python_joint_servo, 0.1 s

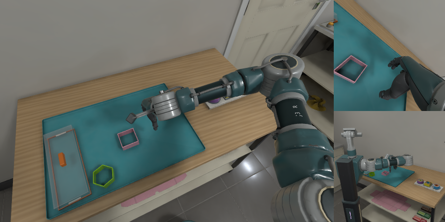R joints 90 66 -104 119 44 -74 89, 519 -263 912, 0 -1 -100, 91 -42 0, 79, tips 15 0 124, 24 94 125, 7 94 125, -10 40 66, -21 39 59. Torso joints 685. Base. Camera 231 10 1493, 36 -47 -80, -77 -64 3
arm.servo_j([1.563, 1.152, -1.814, 2.080, 0.775, -1.289, 1.545])
arm.gripper.move(0.079)
arm.move_thumb(0.015, 0.000, 0.124)
arm.move_index(0.024, 0.094, 0.125)
arm.move_middle(0.007, 0.094, 0.125)
arm.move_ring(-0.010, 0.040, 0.066)
arm.move_little(-0.021, 0.039, 0.059)
torso.move(0.685)
base.move(0.000, 0.000, 0.000)

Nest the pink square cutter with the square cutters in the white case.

arm.servo_j([1.541, 0.995, -1.780, 2.036, 0.785, -1.365, 1.623])
arm.gripper.move(0.080)
arm.move_middle(0.006, 0.094, 0.125)
arm.move_ring(-0.010, 0.041, 0.066)
arm.move_little(-0.021, 0.040, 0.059)
